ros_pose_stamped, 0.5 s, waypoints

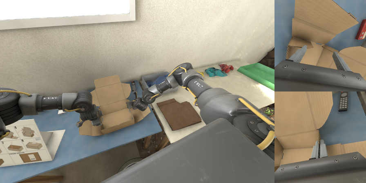R 571 -153 875, 68 17 -71, 9 -98 -14, 2. L 514 106 905, 36 2 -93, 93 7 36, 88. Base. Camera 122 -32 1520, 62 -27 -74, -40 -92 0
right_pose: {position: {x: 0.5714, y: -0.1533, z: 0.8752}, orientation: {x: -0.924, y: -0.017, z: -0.372, w: 0.085}}
right_gripper: {position: 0.0022}
left_pose: {position: {x: 0.5144, y: 0.1058, z: 0.9051}, orientation: {x: 0.668, y: 0.722, z: 0.132, w: 0.125}}
left_gripper: {position: 0.0877}
base: {forward: 0.0000, left: 0.0000, turn_left: 0.000}

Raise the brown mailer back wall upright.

right_pose: {position: {x: 0.5516, y: -0.1506, z: 0.8686}, orientation: {x: -0.869, y: -0.036, z: -0.487, w: 0.079}}
right_gripper: {position: 0.0000}
left_pose: {position: {x: 0.5144, y: 0.1071, z: 0.8982}, orientation: {x: 0.666, y: 0.723, z: 0.136, w: 0.127}}
left_gripper: {position: 0.0891}
base: {forward: 0.0001, left: 0.0000, turn_left: 0.000}
